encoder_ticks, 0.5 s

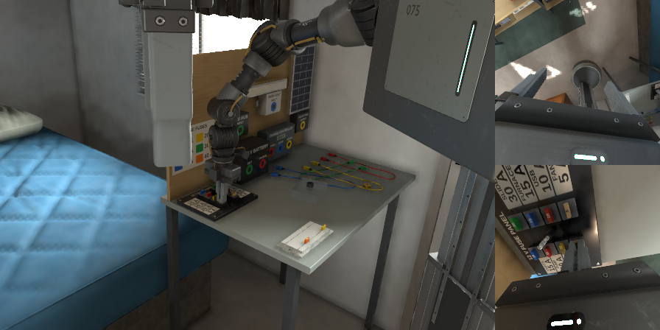R joints 54 69 -109 80 -36 -4 65, 329 -589 838, 0 -1 -100, -59 81 -1, 4. L joints 137 23 -133 84 -74 44 141, 561 295 1370, 0 0 -100, 0 -100 0, 110. Torso joints 928. Base. Camera 581 582 1453, -25 -89 -38, -97 25 5
2661,2837,810,2960,1636,1999,2785,4,3604,2310,530,3008,1204,2548,3650,110,928,0,0,2048

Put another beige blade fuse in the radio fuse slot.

2663,2844,815,2970,1628,1997,2784,0,3606,2308,529,3006,1202,2551,3648,110,926,0,0,2048
